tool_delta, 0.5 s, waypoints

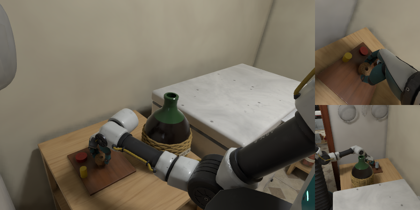R -169 564 574, 1 100 0, -81 1 59, 39, tips 15 18 124, 24 73 125, 7 72 125, -10 41 65, -21 39 59. Base. Camera 608, 4 49 87, 100 -7 0

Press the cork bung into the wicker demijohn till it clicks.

R491492437500500490484t501520496i499490498m499491498r500500495l501500495 B500500500
